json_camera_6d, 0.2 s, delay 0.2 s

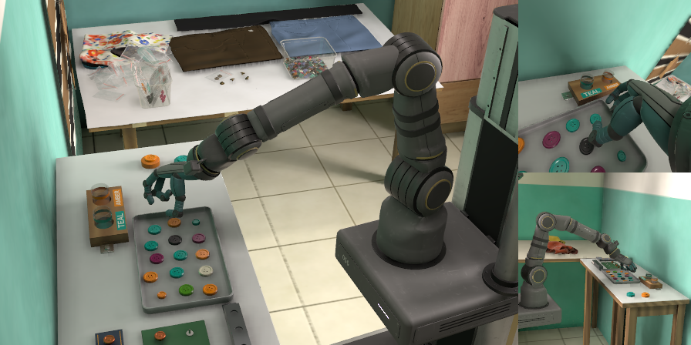R -181 69 1297, -34 92 22, -72 -40 57, 25, tips 13 13 92, 13 64 92, 5 37 63. Base. Camera 847, 0 -82 -57
{"arm": {"position": [-0.181, 0.069, 1.297], "rotation": [-0.611, -0.035, -0.791, -0.716, -0.402, 0.571], "gripper": 0.025, "thumb": [0.013, 0.013, 0.092], "index": [0.013, 0.064, 0.092], "middle": [0.005, 0.037, 0.063]}, "base": [0.000, 0.000, 0.000]}

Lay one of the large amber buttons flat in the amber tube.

{"arm": {"position": [-0.105, 0.124, 1.260], "rotation": [-0.632, -0.022, -0.775, -0.701, -0.410, 0.583], "gripper": 0.020, "thumb": [0.014, 0.015, 0.091], "index": [0.013, 0.062, 0.092], "middle": [0.005, 0.036, 0.063]}, "base": [0.000, 0.000, 0.000]}
